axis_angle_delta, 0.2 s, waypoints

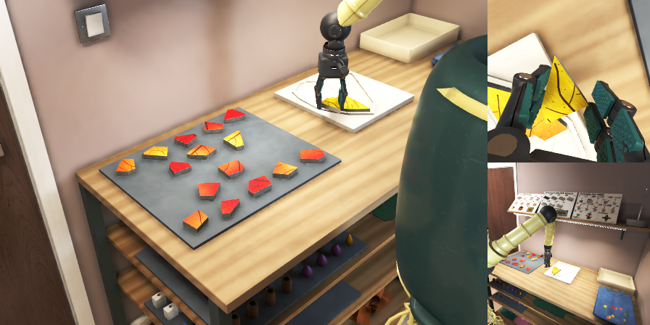R 659 -330 87, 0 1 -100, 71 71 1, 54. Base. Camera -217 861 855, 60 -57 -56, -70 -71 -3

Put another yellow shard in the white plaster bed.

position: -1.7 -11.3 -0.4; rotation: -0.04 0.00 -1.00 12.8; gripper: 4.5
base: 0.0 0.0 0.0
